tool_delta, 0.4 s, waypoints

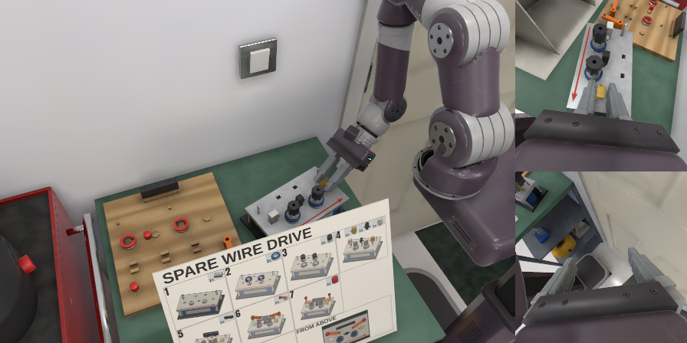R 680 696 861, -66 74 9, 23 9 97, 94. L 157 791 616, -58 69 -44, -59 1 80, 23. Base. Camera 884, 0 77 63, 100 0 0

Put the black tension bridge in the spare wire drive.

R500500500 L509500491500500500505 B500500500
